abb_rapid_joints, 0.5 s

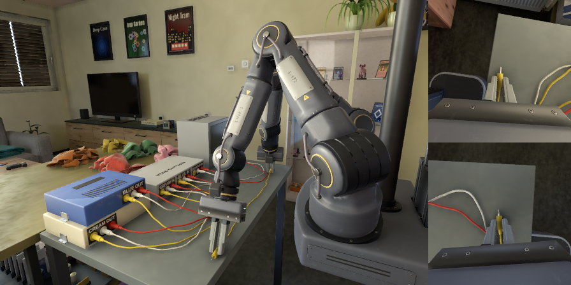R joints -37 58 -62 126 37 10 40, 364 -344 775, 6 -40 -91, -99 -16 0, 11. L joints -48 57 -54 130 -1 17 103, 324 264 776, -3 41 -91, 100 7 0, 11. Torso joints 467. Base. Camera 66 745 1180, 46 -85 -24, -88 -47 -2
T_ROB_R: MoveAbsJ [-37.1,58.2,-62.5,126.1,36.8,9.6,40.4], vmax, fine, tool0;
T_ROB_R: g_MoveTo 10.6;
T_ROB_L: MoveAbsJ [-47.9,57.4,-53.7,130.4,-1.0,16.7,103.4], vmax, fine, tool0;
T_ROB_L: g_MoveTo 10.6;
Set_torso [467.1];
Set_base [0.0,0.0,0.0];

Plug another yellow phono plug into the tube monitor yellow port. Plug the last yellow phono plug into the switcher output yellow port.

T_ROB_R: MoveAbsJ [-44.2,57.0,-68.4,125.6,34.0,15.4,40.1], vmax, fine, tool0;
T_ROB_R: g_MoveTo 0.0;
T_ROB_L: MoveAbsJ [-53.0,53.5,-56.7,128.2,-3.5,22.8,101.1], vmax, fine, tool0;
T_ROB_L: g_MoveTo 0.0;
Set_base [0.1,0.0,0.0];
